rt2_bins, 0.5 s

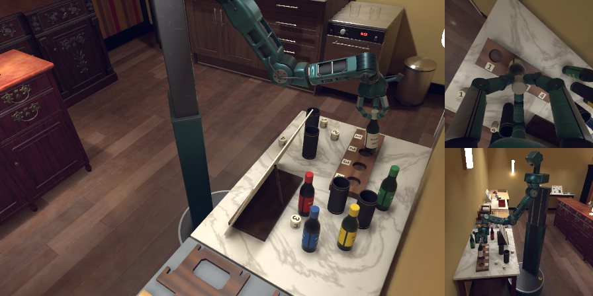R 556 -228 216, 23 -13 -97, -64 -77 -5, 19, tips 0 -18 153, 15 9 152, -16 9 151. Base. Camera -140 -1142 946, 10 76 -64, 98 -19 -7

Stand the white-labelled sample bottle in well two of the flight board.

0 131 127 128 133 149 128 248 128 128 128 128 128 128 130 130 129 128 128 128
